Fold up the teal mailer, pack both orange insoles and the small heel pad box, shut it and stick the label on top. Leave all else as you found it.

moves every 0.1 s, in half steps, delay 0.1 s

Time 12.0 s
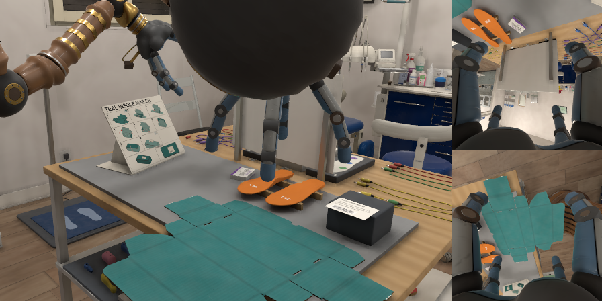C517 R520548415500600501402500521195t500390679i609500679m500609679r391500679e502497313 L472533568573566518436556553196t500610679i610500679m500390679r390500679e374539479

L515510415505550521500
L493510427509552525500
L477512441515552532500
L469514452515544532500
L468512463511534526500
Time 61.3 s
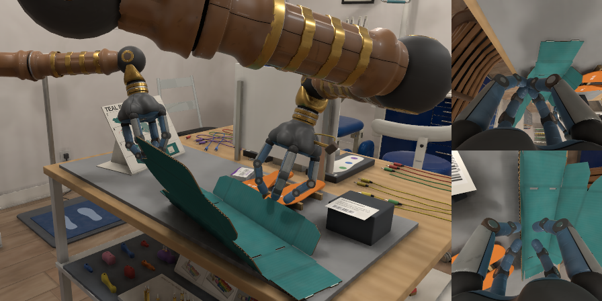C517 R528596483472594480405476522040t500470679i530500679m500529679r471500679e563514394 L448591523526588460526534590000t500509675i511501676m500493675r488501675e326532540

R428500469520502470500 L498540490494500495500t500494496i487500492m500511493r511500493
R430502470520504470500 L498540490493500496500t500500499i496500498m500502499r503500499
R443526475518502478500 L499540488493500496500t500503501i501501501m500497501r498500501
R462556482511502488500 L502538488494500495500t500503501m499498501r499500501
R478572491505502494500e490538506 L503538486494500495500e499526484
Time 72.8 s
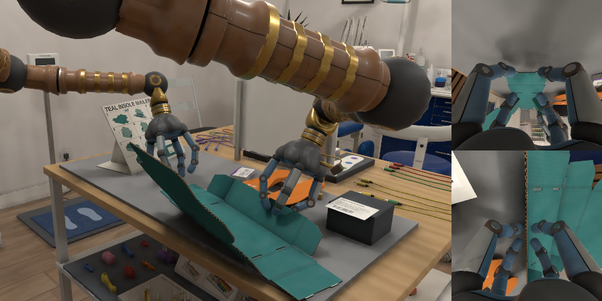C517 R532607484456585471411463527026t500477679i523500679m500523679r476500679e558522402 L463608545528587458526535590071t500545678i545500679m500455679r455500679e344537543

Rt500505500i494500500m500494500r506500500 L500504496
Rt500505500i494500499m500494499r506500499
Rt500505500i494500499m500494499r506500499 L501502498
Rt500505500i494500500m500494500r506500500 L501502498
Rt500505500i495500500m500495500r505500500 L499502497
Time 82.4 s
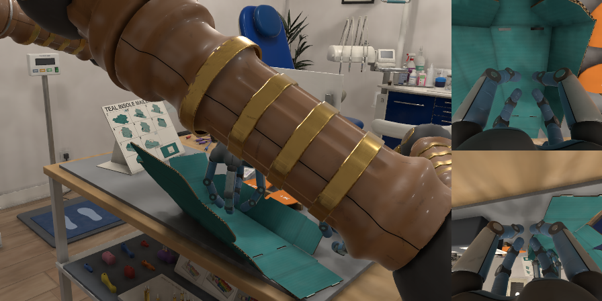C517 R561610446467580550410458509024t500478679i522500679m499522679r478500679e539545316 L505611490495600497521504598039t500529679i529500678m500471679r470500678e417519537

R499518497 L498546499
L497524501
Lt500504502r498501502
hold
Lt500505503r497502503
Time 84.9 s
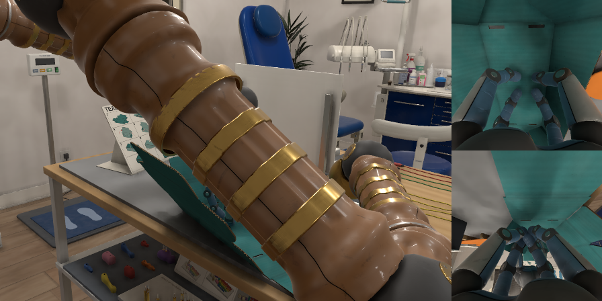C517 R534607447465576555411455506000t500488681i515502683m501501673r487501682e530552311 L505614489497600499521502598039t500528678i530500679m500470679r472501678e416521536

R494500404491500495500t500506496 Lt500513505r485500505
R479506406491500495500m499505503e475448426 Lt500513505m501498500r485500505
R463512411493498496500t500505497e494410425 Lr485500505
R451516416e505388430 Lt500514505r485499505
R436516428e506390442 Lm500501500
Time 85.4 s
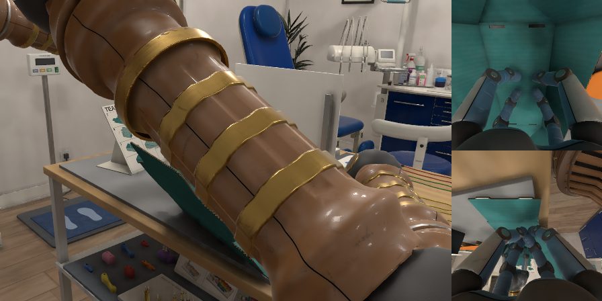C517 R526610422468580550410458509000t500488681i515502683m501501673r487501682e525533290 L505614489497600499521502598040t500529678i530500679m500469679r472501678e416521536

R421516443503500504500m499506503e506400458 Lr484499505
R426514473511500510500t500505497e510428481
R448508509521498516500e512472499
R474504536525498517500t500504497e504518509 Lt500513505r485498506
R497502544523500517500e490550511
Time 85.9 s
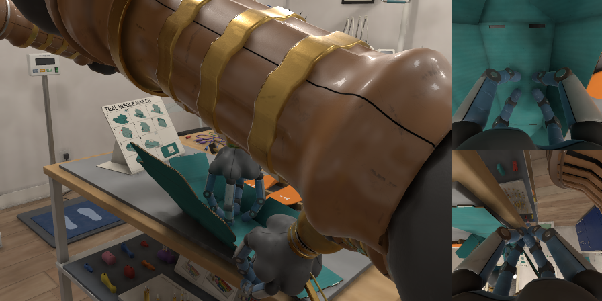C517 R512612421460568562414448502000t500487680i515501683m502501672r489499681e526520285 L505614489497600499521502598040t500529678i530500679m500470679r470501678e416521536

R510498550517500511500r509500495e500552522 Lm499501500
R521498559m498506504r508500495 Lr485497506
R527494564496498500500 Lt500512505
R533486558493500496500t500504498m499506504 Lt500512505
R519484555492500494500e563474556 Lt500512505r485497506
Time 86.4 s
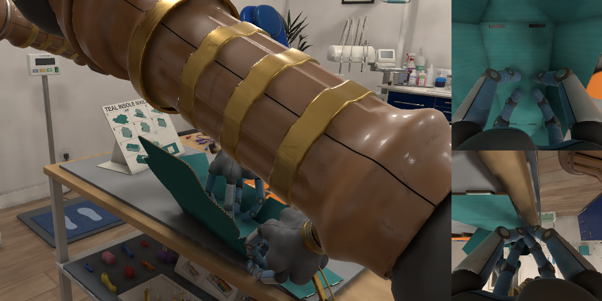C517 R519610436458566563416446500000t500487680i515501683m501501672r488500681e533526294 L505614489498600498521502598038t500528678i530499679m500471679r470500678e416521536

R502482557489500492500m499507504e574458566 Lm500499500r485497506
R485482560487500491500e574456575
R470488557489500492500e562468575
R472494542492502494500e541482555
R484496518e517494524
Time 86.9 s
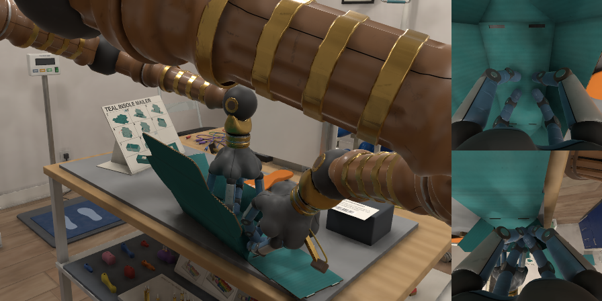C517 R515607448463574556412452505000t500487680i515501683m501502672r488500681e550517312 L505614489498600498521502598039t500528678i530499679m500470679r470500678e416521536

Re503500504
Lr485497507
Rt500503498
Lr485496507
hold
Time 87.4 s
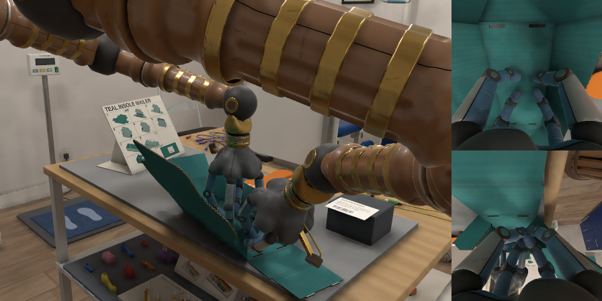C517 R515607448463574556412452506000t500487680i514501683m501502672r487500681e551516313 L505614489498600498521502598040t500529679i530499679m500470679r471501679e416522537

hold
Lt500511504r484496506
R496502503
hold
hold
Lt500510504r484495506
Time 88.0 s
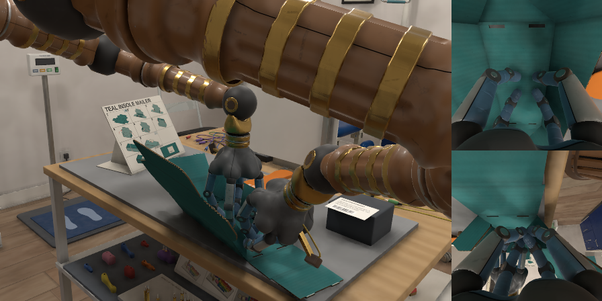C517 R515607449463574556412452506000t500487680i514501683m501502672r487500681e551517313 L505614489498600498521502598040t500529679i530499679m500470679r471500679e416522537

hold
R501500498i488499494m500508504
R513498489498500499500t500493500i498499496m500517506r500500497
R527494478497500496500t500472504i516499498m500534508r481500500 Lr483495506
R534492475497500496500t500464501i526498499m500546507r470499498
R535492476495500497500t500474499i529499499m500536502r469500500 L493516501
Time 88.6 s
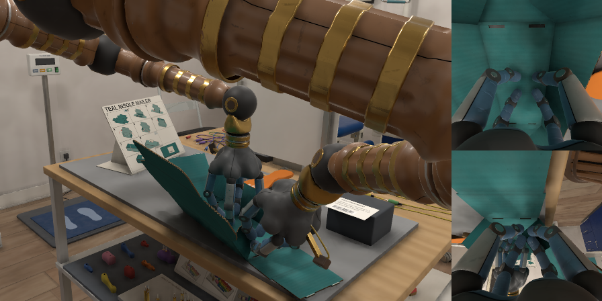C517 R521606444465576555411454507058t500458682i530500680m501536678r469500680e550514310 L505614489498600498521502598040t500530679i530499679m500470679r470500679e416522537

R542494477491500495500t500488497m499526500r481500499 L493480501t500509504
R545494478489500494500t500497498m499515499e511462506 L496440503t500508503r484495505e508466506
R544492476490498493500t500500499m499502500 L507416508496500507500t500497499r498500500e516454504
R543490470490498493500m500495501 L515420515492500511500t500493497r511503496e527458496
R539488464492500494500t500501500m500493501 L529450526488500519500t500493497r514504495
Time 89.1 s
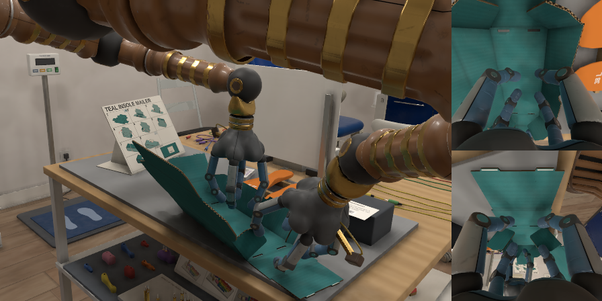C517 R533605437468582548409459509079t500453679i544500679m500551678r456500679e551504309 L507600492493600495521506598045t500534681i530499679m500470679r459497683e418514538

R534488461493500496500t500501500 L539476538484500526500
R530490464495500497500t500501500m500497500 L541492542482500526500
R525492466496500498500t500501500 L540498539483500525500r502501499
R521492468497500496500t500501500e490484484 L533500536486500522500
R515492472t500501500m500499500e494484490 L526498527491500518500
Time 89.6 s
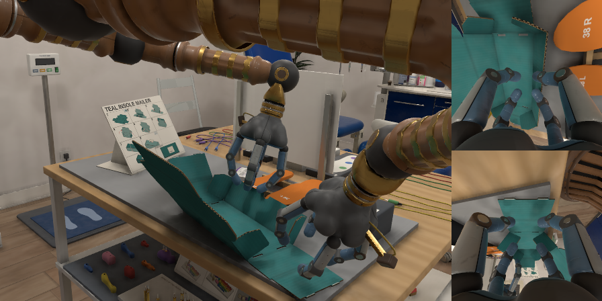C517 R542602427471585544408463511072t500454679i544500679m500546679r456500679e547498302 L518596502468592479516528595041t500530679i530499679m500470679r470500679e436513525

R513492475498500499500t500501500m500499500e494490490 L519498524493500514500
R512492477496500498500e494494490 L519500524493500514500
R511496479e495498493 L515506519494500512500
R509508482498500499500 L506518510495500509500
R508514484 L501524507498500508500
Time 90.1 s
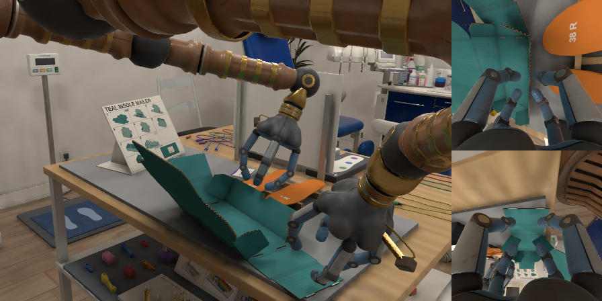C517 R546603421472586543408463512070t500455679i544500679m500545679r456500679e545496299 L522599507457586471512537592041t500530679i530499679m500470679r470500679e451514508

R507516483498500499500 L493530501499500506500
R508522480 L479540489
R507522483499500497500 L473538486500502500500
R501512494 L481520492
R498502499498500499500
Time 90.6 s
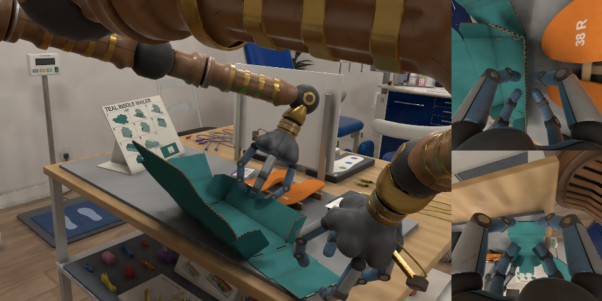C517 R548607417472586542407465512070t500455679i544500679m500545679r456500679e543499297 L519607505455584470512538592041t500530679i530499679m500470679r470500679e452520505

hold
L496498498
hold
hold
R496496500 L491498500
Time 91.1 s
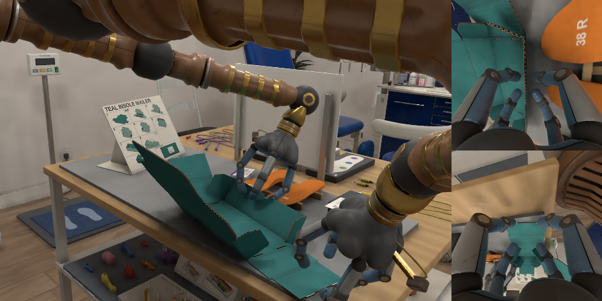C517 R548607417472587542407464513070t500455679i544500679m500545679r456500679e544499298 L520607505455584471512538592041t500530679i530499679m500470679r470500679e452520504

R496496500 L490498502
R496496500
hold
hold
R497500501 Lt500497500i497501500m500503500r503500500
R497502501 Lt500495500i495501500m500505500r505500500
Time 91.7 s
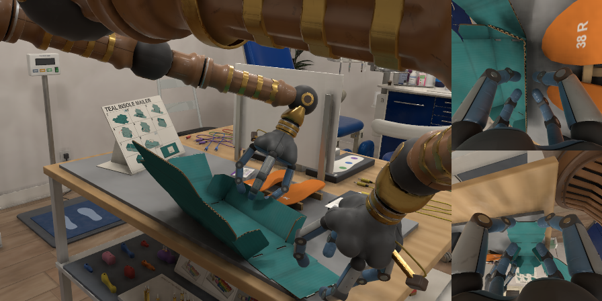C517 R548607417472587542407465513070t500455679i544500679m500545679r456500679e544498298 L519607505455584471512538592040t500530679i530500679m500470679r470500679e451520505

R497502501 Lt500495500i494500500r505500500
R497502501 Lt500495500i494500500m500505500r505500500
R496502500 Lt500495500i494500500m500505500r505500500
R496502498 Lt500495500i494500500m500505500r505500500
R498502499 Lt500495500i494500500m500506500r506500500
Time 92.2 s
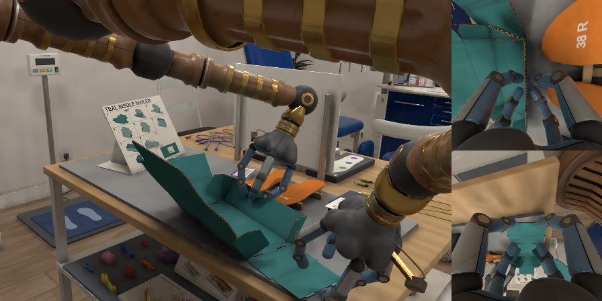C517 R548608417472587542407464513070t500455679i544500679m500545679r456500679e544499298 L519607505455584471512538592023t500521679i520500679m500478679r478500679e451520506

R497502501e505502507 Lt500495500i494500500m500506500r506500500
R497502501e505502507 Lt500495500i494500500m500506500r506500500
R498502499e503506506 Lt500495499i493500499m500506499r506500499
R497502501e502506501 Lt500495500i498500499m500506499r506500499
R497502501e504502505 Lt500495500i500500499m500506500r506500500
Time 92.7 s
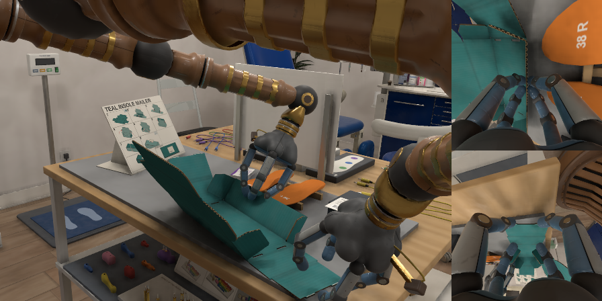C517 R548609417472587542407464512070t500455679i544500679m500545679r456500679e544500298 L519607505455584471512538592010t500514679i514500680m500485679r485500679e451520505

Re503506504 Lt500496498i492500496m500507497r506500497
R498500499 L494496499t500488491i477500487m500520487r519500487
R498502499 L493492501495500497500t500480485i466501477m499531476r530500477
R497502501 L492486503489500492500t500477484i466501475m500533474r532499475
R497502501 L492482503485498490500t500478485m500531475r531498476
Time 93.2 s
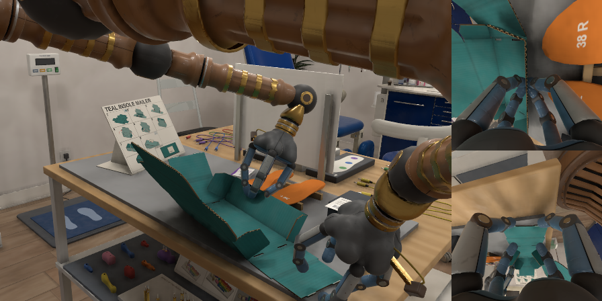C517 R548610418472587542407464512070t500455679i544500679m500545679r456500679e544500298 L519605506458584466513542590003t500511677i510499678m500489678r489501677e449520508

R497502501 L491482504485498490500i468502476m500531476
R497502501 L493488501490500493500
R494502503
R484502518
R472500537e524504533
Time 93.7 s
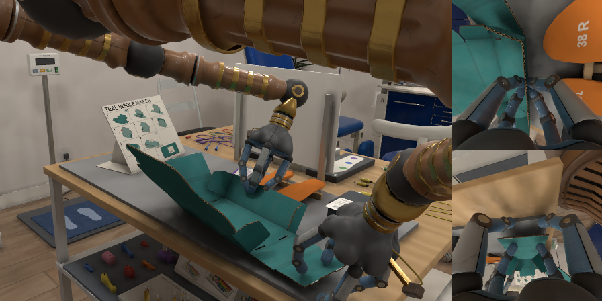C517 R546611419472587542407464512070t500455679i544500679m500545679r456500679e545501300 L518603506461584462515546587003t500511677i510499678m500489678r489501677e445520513

R466498548e529502540
R463492549e527502539 Li469503477r531497477
R477484531 L496506498504500505500e523494474
R491470509 L498510495511500508500
R496466500 L500510491515500510500
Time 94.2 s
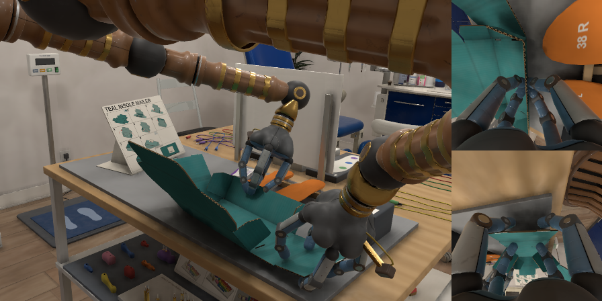C517 R541607428473587541407465513071t500455679i544500679m500545679r456500679e550499306 L519605506458584466513542590003t500511677i511499678m500489678r489501677e448519510

R493462505t500501500 L499512493514500507500
R486446518 L494512495509500505500
R478430529e513464518 L488512496i469504477r530497477
R471426539e519458528 L488508496
R466432548e523464539 L490506497
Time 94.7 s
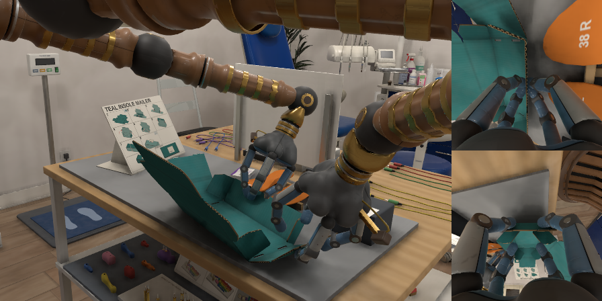C517 R537593434473587541407465513070t500455679i545500679m500545679r456500679e552490309 L518607505455584471512538592003t500511677i511499678m500489678r489501677e451519506

R462442555e526472545
R458450559e528480551
R453462564e530490563
R452472565e530498568
R459484557i499501499e526502563
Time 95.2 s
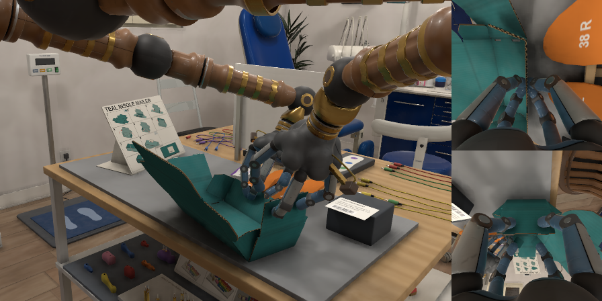C517 R526581451473587541407465513070t500456679i545499679m500545679r456500679e560483325 L518607505455584471512538592003t500511677i511499677m500489678r489501677e451519506

R463496549e521508554 Li469505477m499531475r530496477
R468504544i499502499e519514550
R468510544e518520552
R470520541e515526553
R473526535e513528549
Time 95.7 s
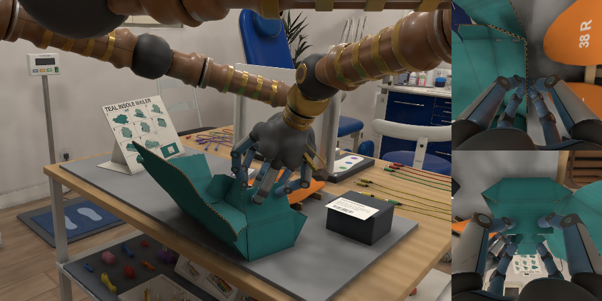C517 R517584464472587541407465512070t500456679i545500678m500545679r456500679e565487340 L518607505455584471512538592003t500511677i510499677m500489677r489501677e451519506

R482516522 Li469506478
R492504507
Ri499500501
R498496495t500499500
R513482475
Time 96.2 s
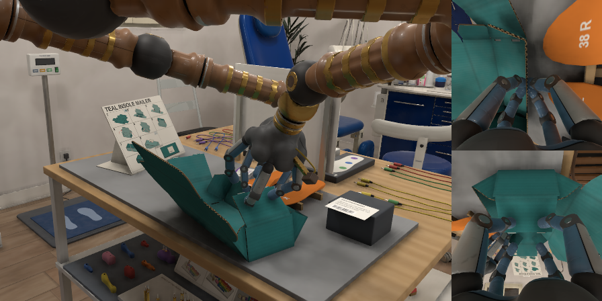C517 R516585465472587541407465512070t500455679i543501679m500545679r456500679e566488343 L518607505455584471512538592003t500511677i510499677m500489677r489501677e451519506

R530470450
R541472435i501499501
R542482432i501499500e473484418 Li470507478m498532476r530495477
R542496432i501500500e471492426
R541506434t500501500i501500500e470502428
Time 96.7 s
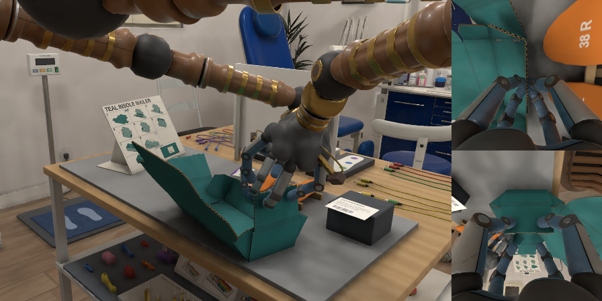C517 R527580449473587542407465512071t500455679i544500679m500545679r456500679e559483323 L518607505455584471512538592003t500511677i510499677m500489677r489501677e450519506

R541512434e468512431
R541516434e468510436
R541516434e467512442
R540512437e469508448
R523504460
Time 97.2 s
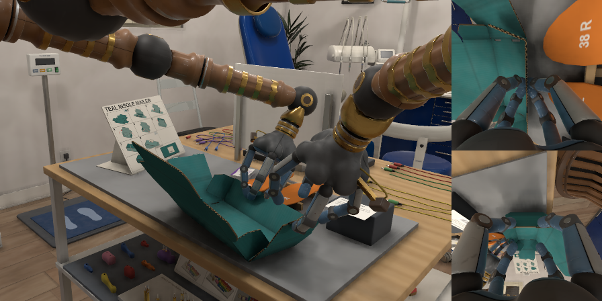C517 R540584429472586542407464512070t500456679i545500679m500545679r456500679e549485305 L518607505455584471512538592003t500511677i510499677m500489677r489501677e450520506

R506500488
Lt501479485i470508478r530494477
hold
hold
hold
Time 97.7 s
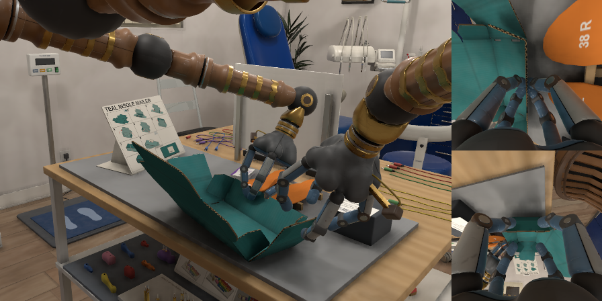C517 R540584429472587542407464512070t500456679i545500679m500545679r456500679e548484303 L518607505455584471512538592003t500511677i511499677m500489677r489501677e451519506

L495498497
hold
hold
hold
Lt501479485i470509478
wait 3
R499498497501502503500t500499500 Lt500480485i471508479m497530477r528495478
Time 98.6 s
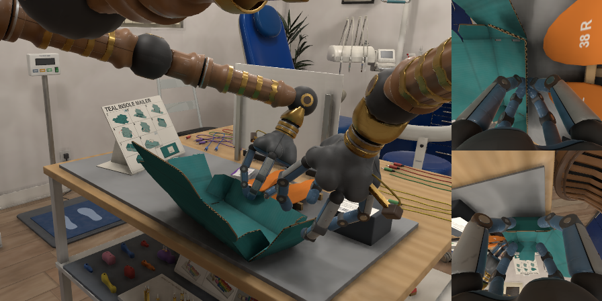C517 R540584429472587542407464513070t500456679i545500679m500545679r456500679e548484303 L518607505455584471512538592003t500511677i511499678m500489677r489501677e451519506

R503498490501510512500t500494500i506500500m500505500r494500500 Lt500491493i486505491m498515490r514496491
R509498482502518522500t500488500i511500500m500511500r488500500 Lt500501500i501501500m499499500r499499500
R511500479502522526500t500484500i516500500m500516500r484500500 L496498500t500502500i502501500m499498500r498499500
R513500480501524528500t500483500i518500500m500518500r482500500 Lt500502500i503502500m498497500r498498500
R510500481501524528500t500486500i515500500m500515500r485500500e479536475 L496498500t500502500i503502500m498497500r498499500
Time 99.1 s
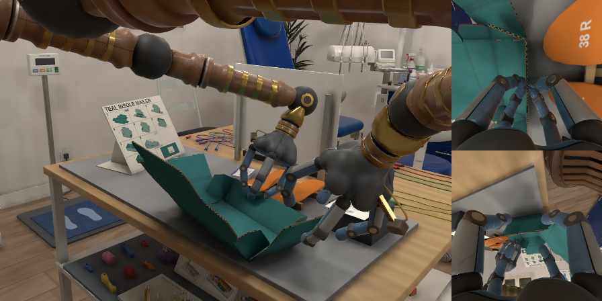C517 R543584425463579549421445528106t500436679i563500679m500562679r438500679e543492296 L518607505455584471512538592009t500515677i514499678m500486678r486501677e451519506

R513500480502524526500m500510500 L496494503t500503500i504502500m499497500r497499500
R511500479501524528500 L507472508t500511500i512501500m499489500r489499500
R511498479501522528500 L517452516501500498500t500515501i519501500m500484500r483499501
R510498481503520524500 L508450520501498494500t500515501i518500501m500483501r483499501
R508500484503518520500e482528486 L489458521499498488500i511500501
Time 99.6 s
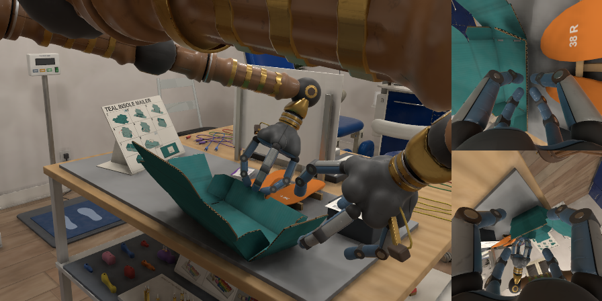C517 R547584419456567560445428541119t500430679i569500679m500569679r431500679e535502289 L521599509458586471512537592043t500531678i532501678m499469678r470500678e452515506

R504500488501516519500 L477464526498496483500t500504501i504499501m501495501r495500501
R504498488501516519500 L469470529498496478500
R505500487501516519500 L463474528499494477500e412492587
R507504486501514516500 L457472525497494476500e404494581
R506518488501510512500 L453470530495494470500e391500578
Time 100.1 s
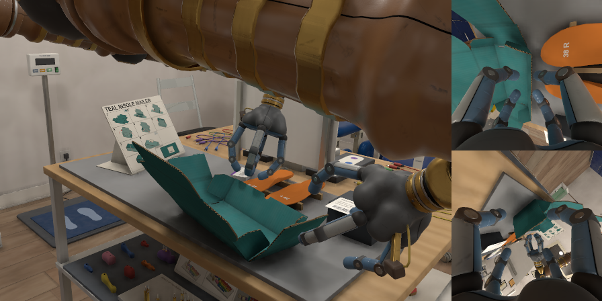C517 R549584416455559567464419547119t500430679i569500679m500569679r431500679e530507285 L514591516478592469516535592048t500533679i534500679m500466679r467500679e428512531

R503530490502508510500 L447468536494494468500
R498524495 L440466541495492466500
R498508499499502502500 L438466540496492464500
L438466540495494461500
L438470542494494463500e364530526
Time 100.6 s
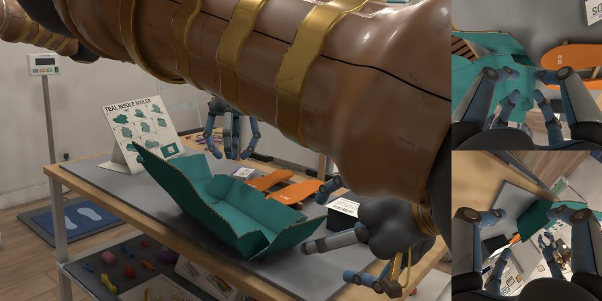C517 R549589416455557568469418548119t500430679i569500679m500569679r431500679e529512285 L500582527512593466522531592048t500533679i534500679m500466679r467500679e390517548

L431480545487494468500e374538513
L423490548479494475500e386550499
L415506550471496482500e401558487
L409516554466498487500e417560477
L406524555464498488500e431560473
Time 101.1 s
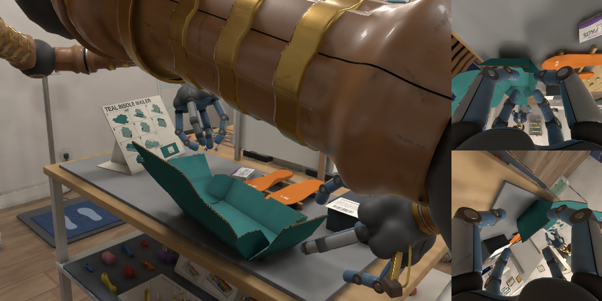C517 R549589415455557568469418548119t500430679i569500679m500569679r431500679e529512285 L478582540531579447525547585048t500533679i534500679m500466679r467500679e359530548

L406528550464498488500e444554473
L422548533472500492500
L443568513484500496500
L470552500
L490520497
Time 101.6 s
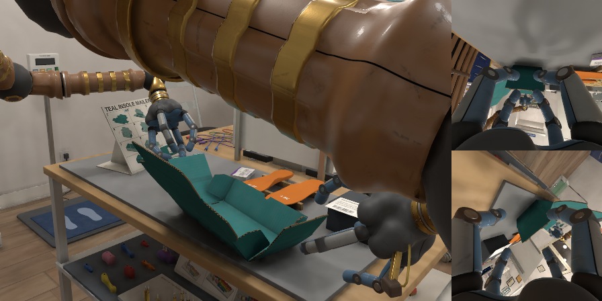C517 R549589416455557568468418548119t500430679i569500679m500569679r431500679e529512285 L463594546536566434528560575048t500533679i534500679m500466679r467500679e348544540

hold
L498498499
hold
R496498500
hold
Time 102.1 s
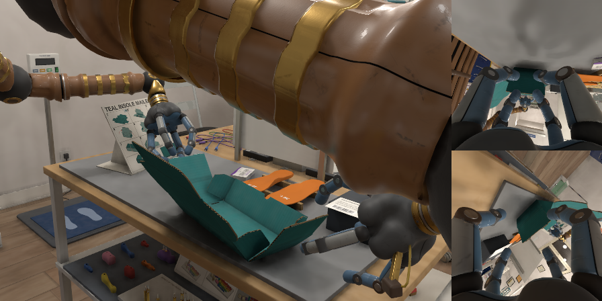C517 R549589416455557568468418548119t500430679i569500679m500569679r431500679e529512285 L463594546535567435528559576048t500533679i534500679m500466679r467500679e348543540

L499500502
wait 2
L498498499
hold
Rt500517501i515500500m500515500r485500500
Rt500508505
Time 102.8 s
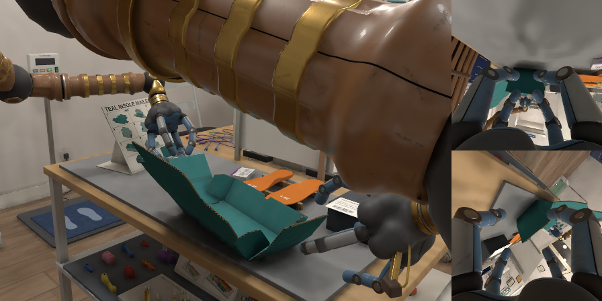C517 R549589415455557568468418548119t500434679i572500680m500572679r428500679e529512285 L464594546535567435528559576048t500533679i534500679m500466679r467500679e348543540

Rt500511503i515500499m500515499r485500499
Rt500517499i515500498m500515498r485500498
Rt500528492i515500498m500515498r485500498
Rt500526492i515500497m500515497r485500497
Rt500522492i515500496m500515496r485500496
